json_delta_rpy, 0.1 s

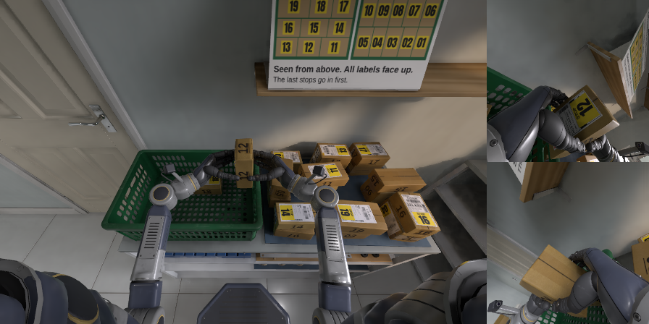R 479 -27 290, 1 100 0, 100 -1 -1, 90, tips 15 -1 124, 21 105 124, 4 103 125, -13 103 121, -28 99 105. L 483 25 291, 0 -100 -1, -100 0 0, 89, tips 16 6 124, 21 -99 126, 4 -98 125, -13 -98 122, -28 -104 102. Base. Head 0 50. Camera 110 0 749, 64 0 -77, 0 -100 0

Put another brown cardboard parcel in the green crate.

{"right": {"grip": 0.95, "thumb": {"thumb_x": 0.0, "thumb_y": -4.8, "thumb_z": -0.5}, "index": {"index_x": 0.0, "index_y": 2.6, "index_z": -0.6}, "middle": {"middle_x": -0.2, "middle_y": 2.2, "middle_z": 0.1}, "ring": {"ring_x": 0.1, "ring_y": 1.7, "ring_z": 0.0}, "little": {"little_x": -0.4, "little_y": 2.1, "little_z": -1.3}}, "left": {"grip": 0.78}}
